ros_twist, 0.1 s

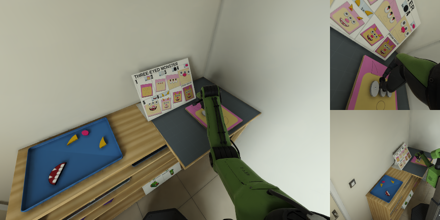R 668 -312 92, 2 -34 -94, 100 7 -1, 6, tips 16 31 124, 16 61 126, 7 44 68, -10 41 61. Base. Head -7 46. Camera 130 -10 638, 69 -8 -72, -12 -99 0

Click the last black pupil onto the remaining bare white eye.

twist: {linear: {x: 0.002, y: -0.024, z: -0.005}, angular: {x: 0.00, y: 0.00, z: -0.06}}
gripper: {position: 0.000}
thumb: {thumb_x: 0.000, thumb_y: 0.000, thumb_z: 0.000}
index: {index_x: 0.000, index_y: 0.000, index_z: 0.000}
middle: {middle_x: 0.000, middle_y: 0.000, middle_z: 0.000}
ring: {ring_x: 0.000, ring_y: 0.000, ring_z: 0.000}
cmd_vel: {linear: {x: 0.000, y: 0.000}, angular: {z: 0.00}}
head: {pan: 0.00, tilt: 0.00}
